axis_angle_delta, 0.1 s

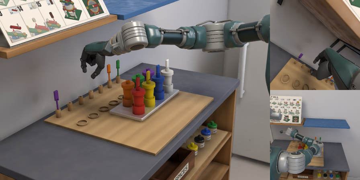R 693 -3 181, 39 -2 -92, 92 -4 39, 11, tips 15 29 124, 15 65 126, 6 43 74, -10 40 66, -22 39 59. Base. Camera -54 961 613, 47 -79 -38, -86 -50 -2

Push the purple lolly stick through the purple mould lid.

position: 5.0 2.1 -2.0; rotation: 0.09 -0.97 0.24 1.9; gripper: 1.1; thumb: 0.0 0.0 0.0; index: 0.0 0.0 -0.1; middle: 0.0 0.0 0.0; ring: 0.0 0.0 -0.1; little: 0.0 0.0 0.0
base: 0.0 0.0 0.0
